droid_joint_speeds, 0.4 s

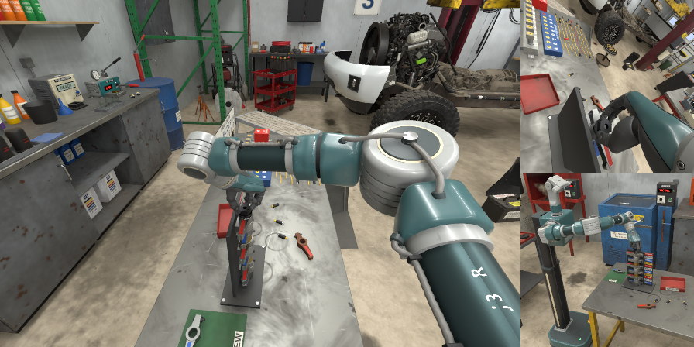R joints 106 6 -105 80 76 -99 122, 600 42 1105, 1 2 -100, 63 -78 0, 19, tips 17 28 124, 25 60 125, 7 64 125, -10 43 55, -22 42 50. Torso joints 766. Base. Camera 147 1 1507, 84 0 -55, 0 -100 0

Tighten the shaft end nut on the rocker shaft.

[-0.12, -0.51, -0.15, -1.16, 0.73, -0.59, 1.09, 0.95, 0.000, 0.000, 0.000, 0.000, 0.000, 0.000, 0.000, 0.000, 0.000, 0.000, 0.000, 0.000, 0.000, 0.000, 0.000, 0.005, 0.000, 0.000, 0.000]
